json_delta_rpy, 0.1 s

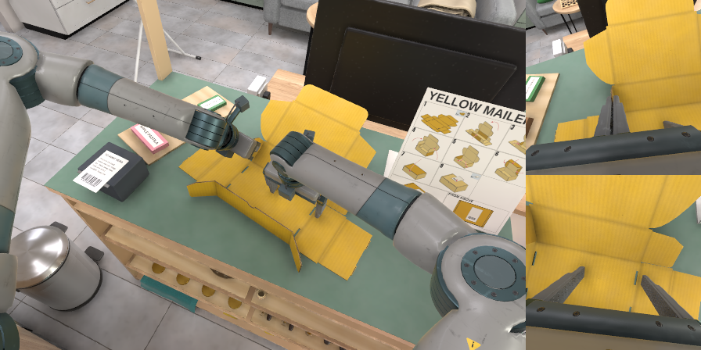R 665 84 817, 28 1 -96, 4 -100 0, 126. L 721 264 862, 66 0 -75, -1 -100 -1, 2. Base. Camera 247 -75 1490, 51 33 -79, 58 -81 4

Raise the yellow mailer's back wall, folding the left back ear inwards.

{"right": {"position": {"x": 0.3, "y": 0.5, "z": -0.3}, "grip": 1.00}, "left": {"position": {"x": -7.8, "y": 0.0, "z": -0.5}, "rotation": {"roll": -0.3, "pitch": -2.2, "yaw": -0.1}, "grip": 0.00}}
